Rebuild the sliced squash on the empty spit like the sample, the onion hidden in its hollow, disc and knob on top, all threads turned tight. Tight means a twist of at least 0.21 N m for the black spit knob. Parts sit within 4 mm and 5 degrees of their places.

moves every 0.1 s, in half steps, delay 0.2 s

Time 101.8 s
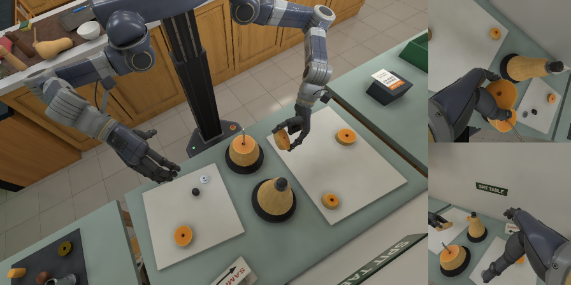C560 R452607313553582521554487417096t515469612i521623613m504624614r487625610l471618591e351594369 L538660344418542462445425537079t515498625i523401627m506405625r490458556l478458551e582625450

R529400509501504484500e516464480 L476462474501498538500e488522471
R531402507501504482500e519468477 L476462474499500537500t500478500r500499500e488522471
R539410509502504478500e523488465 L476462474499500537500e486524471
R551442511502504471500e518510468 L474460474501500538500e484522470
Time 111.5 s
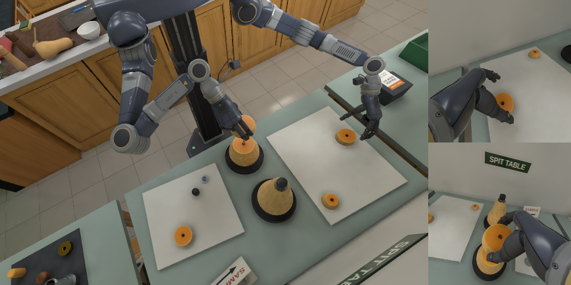C560 R505645352541591508526497404076t516500625i524589625m506593625r490543556l478541551e415623331 L617688367462590479454501589096t515508624i524398625m506397625r490460566l478461560e574640459

R496498501
Rt501524499m499488500
hold
hold
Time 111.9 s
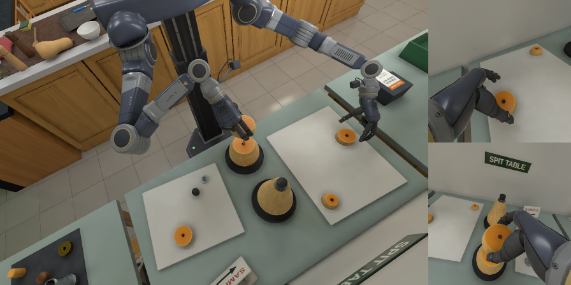C560 R505645351541591508526497404076t516500625i524589625m506593625r490543556l478541551e415624331 L617691367464591479455502589096t515508624i524398625m506397625r490460566l478461560e574640459

R496500501
L496496501
hold
L496498501
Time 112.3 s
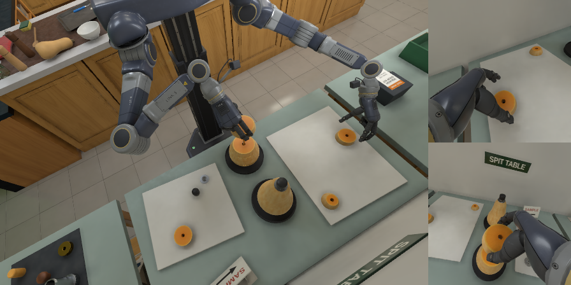C560 R505645351541591508526497404076t516500624i524589625m506593625r490543556l478541551e415624331 L617691367463591479455502589096t515508624i524398625m506397625r490460566l478461560e574640459

hold
hold
R498500501502500501500
R501502502
R501506502
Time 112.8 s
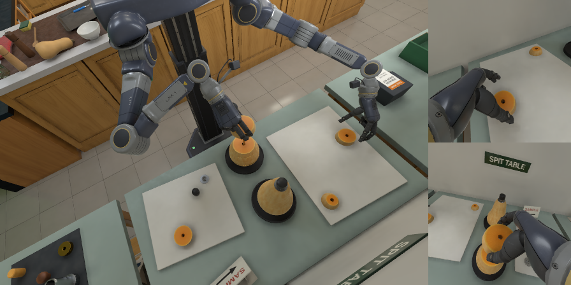C560 R505645351541591508526497404076t516500624i524589625m506593625r490543556l478541551e414624331 L617691367463591479455502589096t515508624i524398625m506397625r490460566l478461560e574640460

R499508502t500524499m501488499
R498510501
R496510501
R496510501
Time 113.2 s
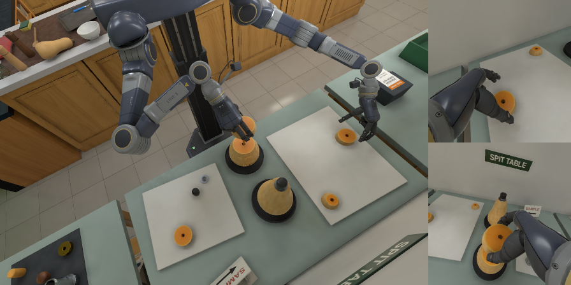C560 R505647352541591509526497404076t516500624i524589625m506593625r490543556l478541551e415625332 L617691367463591479455502589096t515508624i524398625m506397625r490460566l478461560e574640459

R498508501
R498506501
hold
R496500501
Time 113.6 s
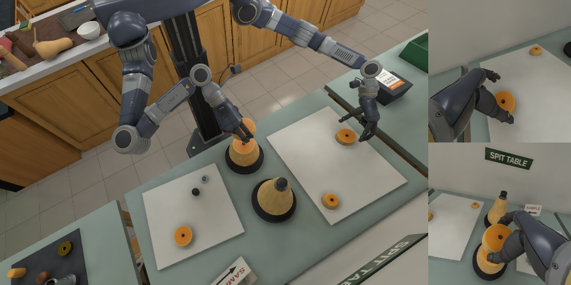C560 R505649352541591509526497404076t516500624i524589625m507593625r490543556l478541551e414626332 L617691367463591479455502589096t515508624i524398625m506397625r490460566l478461560e574640460

hold
hold
R498526501 L498516499
R498554501e482520511 L498536499t500495500i500505500m500504500
R498574501e480526517 L496548499t500494500i500506500m500505500
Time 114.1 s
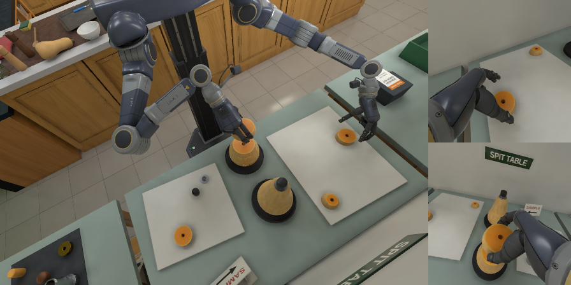C560 R505650352541591509526497404076t516500624i524589625m507593625r490543556l478541551e414626332 L617691367464591479455502589096t515508624i524398625m506397625r490460566l478461560e574640459

R498582501e478530518 L496548501t500495500i500505500m500505500
R496580501e480528519 L498542501t500495500i500505500m500505500
R496566501e485522516 L498530501t500495500i500505500m500505500
R497544503 L496516501t500495500i500505500m500505500
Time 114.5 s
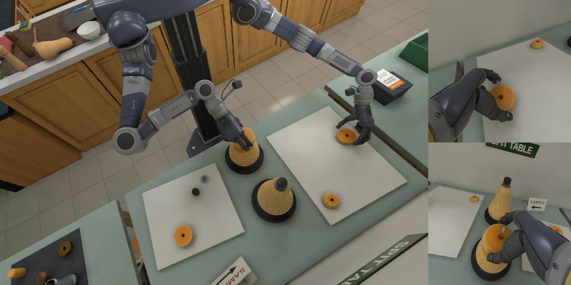C560 R505668352541591509526498404076t516500624i524589625m507593625r490543556l478541551e409632336 L617702367463591479455502589084t515502624i524404625m506403625r490460566l478461560e572643456

R498522501t501518501i499491501m500491500 Lt500495500i500505500m500505500
R496508501t500506500i499497500m500497500 L498500501500500500500t499500500i500505500m500505500
Rt500499500i500501500m500501500 Lt500499500i500501500m500501500
Rt500498500i500502500m500502500 Lt500490500i500504500m500504500r500499499l501500499
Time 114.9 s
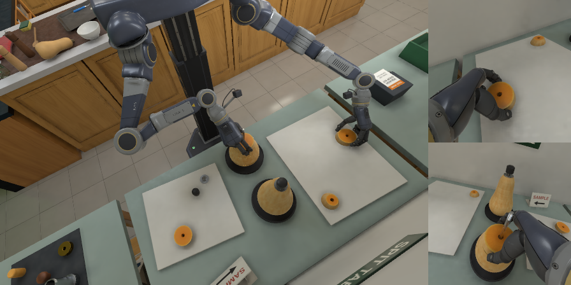C560 R505676352541591509526497404077t516500624i524590626m507593626r490543556l478541551e407636338 L617705366464591479454503589074t515497624i524410625m506407625r490460566l478461560e571645454

Rt500497500i500503500m500503500 Lt501479500i499507501m500507500r500500497l501500497
Rt500497500i500504500m500504500 Lt501474498i499511500m499511499
Rt500492500i500511500m500510500r500498504l500499504 Lt501476499i499512500m499512499r500500497l501500497
Rt500494500m500507500l500499503 Lt501477498i499514500m499514499r500500497l501500498
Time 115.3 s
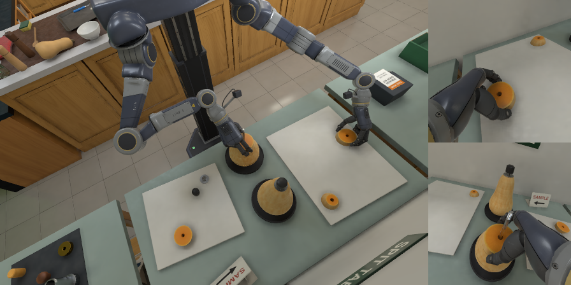C560 R505676352541591509526497404084t516496624i524593625m507597626r490543556l478541551e406636339 L617705367463591478454503589070t516495624i524411626m507408625r490460564l479461558e571645454

Rm500503500r500498507l501498505 Lt501477498r500500497l500500498
Rt499500500r500500504l500500503 Lr500500497l500500498
Rr500500504l500500503
Rl500500503 Lr500499497l500499498
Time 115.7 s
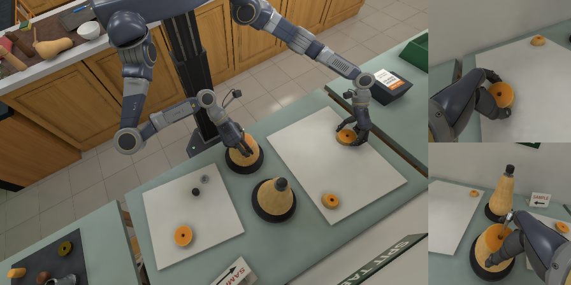C560 R505676352541591509526498404096t516490624i524602626m507604626r490541562l478540555e406636339 L617705366463591478455503589068t516494625i524412626m506409625r490460561l479461555e571645454

Rr500500502l501500502
R498496499r500500502 L498494501
R490476497l501500501 L496472501r500499499l500499498
R475458495r500499501 L492444500500502500500
R443456487l500499501e444470498 L471424498500506500500
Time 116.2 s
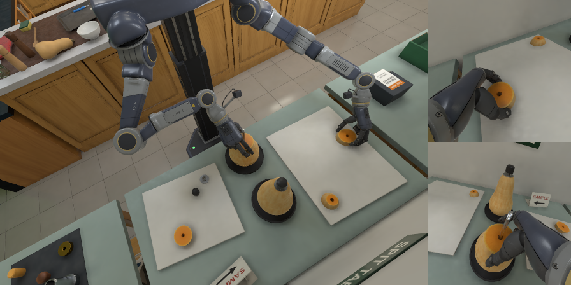C560 R505676352541591509526498404096t515490624i524602626m507604626r490541565l479540558e406636338 L617705367463591479455503589068t516494625i524412626m506409625r490459558l478460552e571645455

R417464477500502500500t500505501i500498500m500497500e408462508 L447418495500512500500t501476498m500512499r500499499
R409476462500504500500m500496500e390460526 L426426490500516500500
R413488449500508500500m500496500e391460538 L412440486500520500500
R425502438500512500500e406466543 L406448485499522502500e502492513
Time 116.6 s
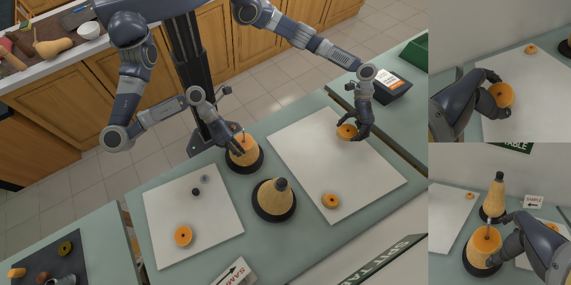C560 R494667348541591508526497403096t515491624i524601626m507603626r490540566l479539560e394630339 L611691366462591480459503591068t516494625i524412626m506409625r490458557l478459551e572642461

R436510427500516500500i500503498e427474541 L408450487499522502500e505490510
R445516419500520500500i500504498e448482535 L408450487500522500500
R448520416500522500500t500502501i500507498e462488528 L410448488500522500500
R450522416500522500500t500508501i500505499m500496500r500500498l500500499e474494524 L408448487499522502500
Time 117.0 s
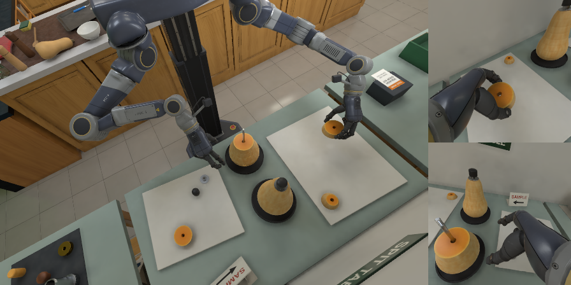C560 R477667335542591505517497402087t515495625i524595627m507599626r490540566l478539560e373623348 L591679363460591487473502596068t515494625i524412626m506409625r490458556l478459551e573641465

R450520416500522500500t500500499i500503499m499500500r500501500l501500500e480496519 L408448487499522502500
R450520416500522500500t500497499i500501499m500501500r500500501e488498513 L408448487499522502500
R450520416500522500500t500495499r500500501e493500508 L408448487500522500500
R452520417500520500500i500500499e499502504 L408448487500522500500
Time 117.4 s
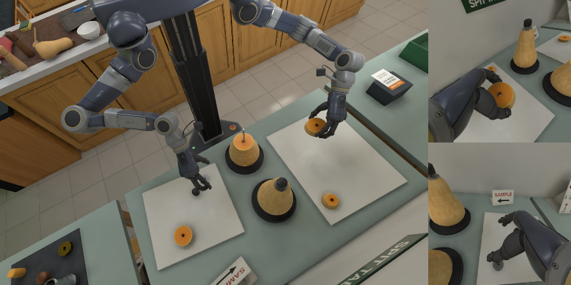C560 R466672316542591499501498400083t515500625i523599626m506597626r490540565l479539559e366621354 L571668360458591493490502599068t515494625i524412626m506409625r490458556l478459551e574638464

R452522417498520499500e502504501 L408448487499522502500
R450522416498522499500e506504495 L408448487499522502500
R452520417500522500500e511506491 L408450487500522500500
R452520417500522500500e514506488 L405452489500520500500
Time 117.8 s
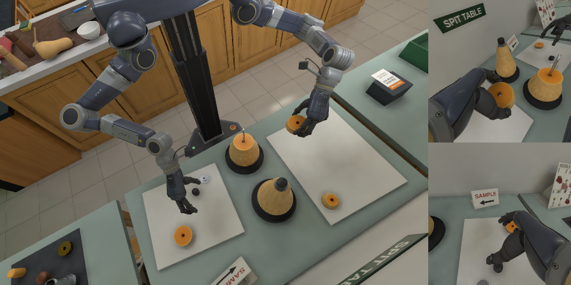C560 R456677296542591492485498401089t515495624i523598625m507599626r490540566l479539560e365621355 L550657358458591501507502600068t515494625i524412626m506409625r490458556l478459551e578634458

R453524419498522501500e519508485 L405452489499520502500
R458532429498520501500e521514485 L403460488499520502500
R467538444500516500500 L402472487500518500500
R479540467500510500500 L405488489500514500500
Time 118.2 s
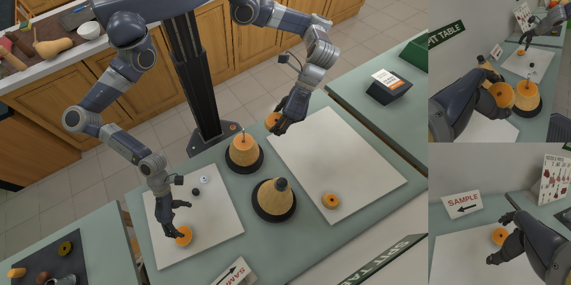C560 R445682277539591485469498405089t515495624i523598625m507599626r490540566l479539560e368622353 L530646355458591508523502597068t515494625i524412626m506409625r490458556l478459551e581628446

R491534487 L415500491499510502500
R498520499 L435508495499508502500
L459510498e493500475
L481508501e497498489
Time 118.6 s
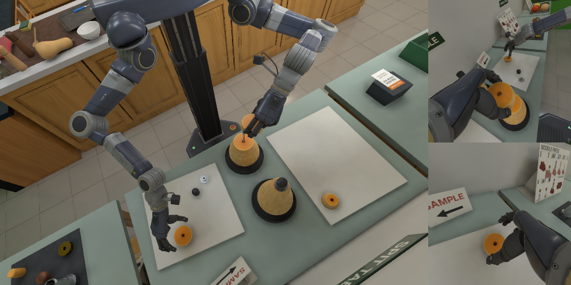C560 R440691268538591483461499408089t515495624i523599625m507599626r490540566l479539560e371627351 L509643352459590513534502594068t515494625i524412626m506409625r490458556l478459551e580625431

hold
hold
R499498502 L501498502
hold
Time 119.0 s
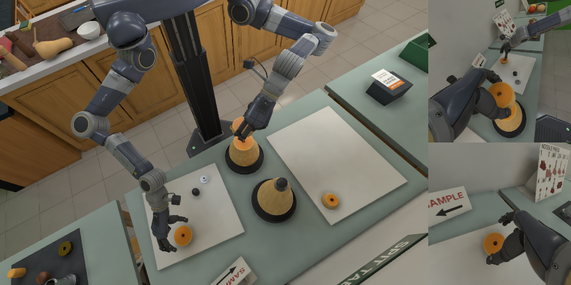C560 R440692268538591482461498408089t515495624i523599625m507599626r490540566l479539560e371627352 L503645351459590513535502594068t515494625i524412626m506409625r490458556l478459551e579625428

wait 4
R503498503 L503500505
hold
hold
hold
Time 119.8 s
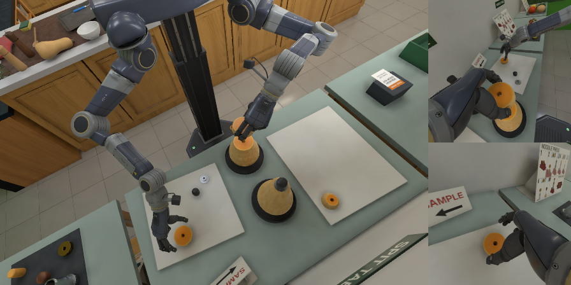C560 R440692268538591482461498408089t515495624i523599625m507599626r490540566l479539560e372627352 L504645351459590513535502594068t515494625i524412626m506409625r490458556l478459551e579626428

L501500502
L501502504500502500500
L503506505
L501508502
L501510502
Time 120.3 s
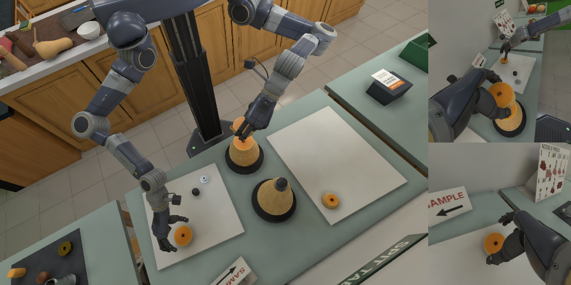C560 R440692268538591482461498408089t515495624i523599625m507599626r490540566l479539560e372627351 L504645352459590514536502593068t515494625i524412626m506409625r490458556l478459551e579626429

R499496502 L499510502
L499508502
L501508502
L501506502
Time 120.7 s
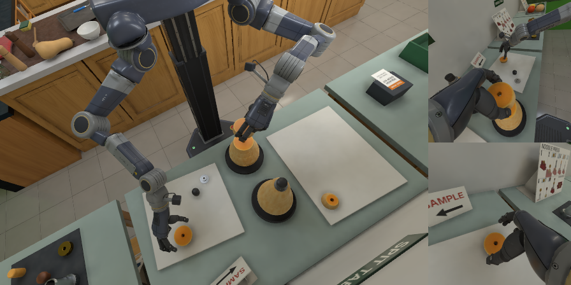C560 R440692268538591482461498408089t515495624i523599625m507599626r490540566l479539560e372627351 L504648352459590514536502593068t515494625i524412626m506409625r490458556l478459551e578627429

hold
hold
R502518501e509508497 L499522504
R504538501498502499500t500504500i500496500m500497500e515520498 L499546504
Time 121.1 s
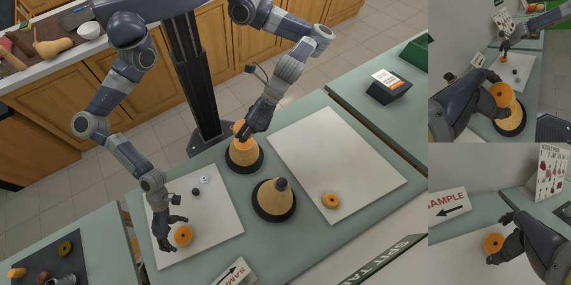C560 R440691268538591482461498408089t515495624i523599625m507599626r490540566l479539560e372627351 L504649352459590514536502593068t515494625i524412626m506409625r490458556l478459551e578628430

R504548501t500505500i500495500m500496500 L501562502t500476498i499512499m501512499r499499499
R502550501t500505500i500495500m500496500 L501568502e489532517
R501542502t500505500i500495500m500496500 L501562504e489526516
R501530504t500505500i500495500m500496500 L501548502
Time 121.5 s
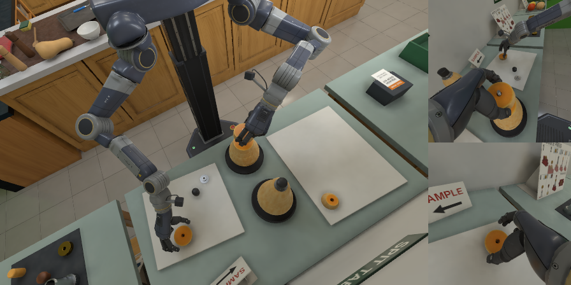C560 R440699268538590481461498408082t515498624i523595625m507596626r490540566l479539560e374631352 L504658352459590514536502593068t515494625i524413626m506409625r490458556l478459551e576633432

R499516504t500505500i500495500m500496500 L501532502
Rt500505500i500495500m500495500 L501518504t501482499i499509500m499509500
Rt500504500i500495500m499495500 L501508502t500494500i500503500m500503500
Rt500499500i501500500 Lt500501500i500499500m500499500
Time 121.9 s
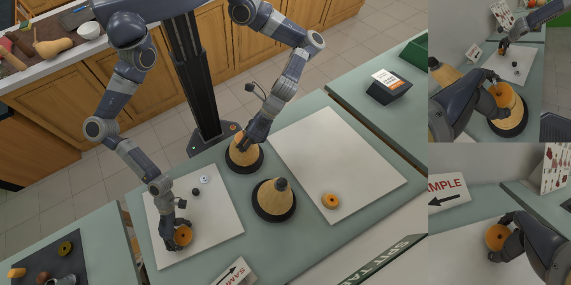C560 R440706268538590481461497408071t515504624i523589625m507592625r490540566l479539560e376635353 L504669352459590514536502593068t515494625i524413625m507409625r490457556l478459551e574638435

Rt500499500i500501500m499495500 Lt500502500i500498500m500498500
Rm499495500 Lt500503500i500497500m500497500
Rm499495500 Lt500503500i500496500m500496500
Rm500495500 Lt500508500i499491500m500493500r500502504l500500503
Li499493500m500496500r500501504l500501503
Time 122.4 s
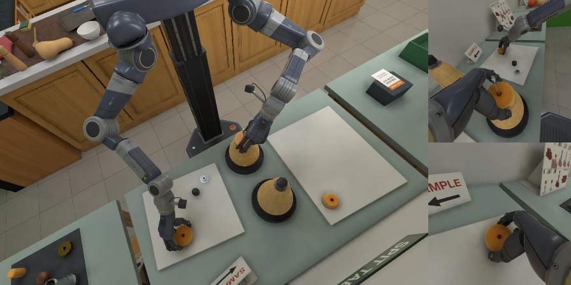C560 R440706268538590481461497408068t515505624i524588625m507588625r490540566l479539560e376635353 L504671352459590514536502593074t515497624i524410625m507406625r490457556l478459551e574639436

Rt500505500i500497500m500498500 Lt500504500m499499500r500502507l501502506
Rt500514500i500493500m499494500r500500498l500500498 Ll500501503
Rt501523499i499489500m499490499r500500497l500500497 Li500501500r500500504l500500502
Rt501523498i499489500m499488498r500500497 Lr500500502l500500502
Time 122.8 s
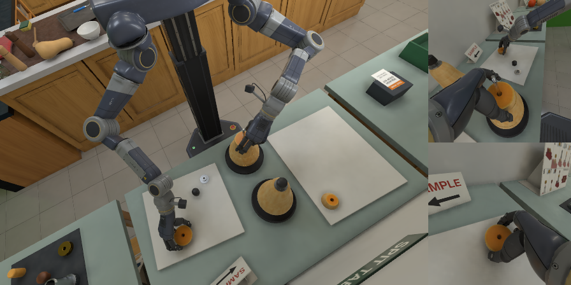C560 R440706268538590481461497408067t515505624i523587625m507587625r490540566l479539560e376635353 L504671352459590514536502593089t515505624i524401625m507401625r490459560l478460554e574639436

Rt502523497i499487499m499486498r500500497l501500497 Lr500500502
Rr500500497
Rr500500497l501501498 Lr500500501l501500501
R501496502r500500497l500500498 L502494501l501500501
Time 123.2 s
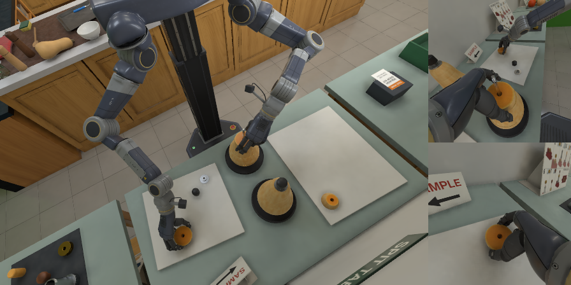C560 R440706268538590481461497408061t515509625i523585625m507586625r490540562l479539556e376635353 L504671352459590514536502593088t515505624i524402625m506401625r490460565l478460558e574639436

R501474502 L509476498
R505446506502500499500t501522497r500501497l500500498e486468490 L523456492i500499500l500500501
R514422510507498492500e482450484 L553454482
R526416518513496485500e482446484 L579458473498498501500
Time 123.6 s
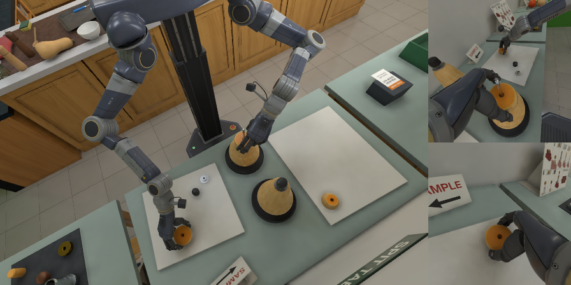C560 R441702268538590481460498408061t516509624i523584625m506585625r490540559l479539554e376634352 L506667351459590514536502593088t515505625i524402625m506401625r490460566l479461559e574638435

R534430525520496481500r499501499l500501499e488454486 L581454472493494508500
R541446529524496476500e495466488 L570446475487488515500
R545456530524496474500e499476489 L547442483484484520500
R545458530524496474500t500523497r500501499l500501499e503484490 L525444493481482523500
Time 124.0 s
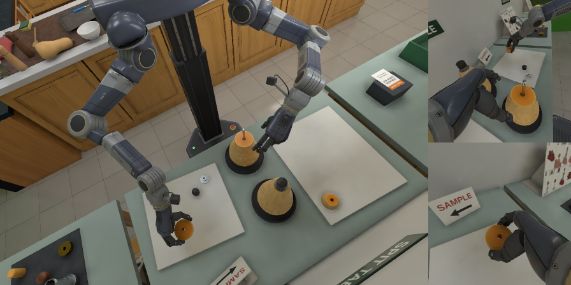C560 R447687272549587493463513408061t515509624i523584625m506585625r490541557l479540552e371624350 L521657345455589509533507594088t515505625i524401625m506401625r490460566l478461559e577633436

R545458532524496474500e504492493 L514448496480482525500
R545458532526496474500e506498493 L512448495480480525500
R545460532526494474500e508504494 L511448497480480525500
R545462530524494474500e510508495 L512448495480482525500
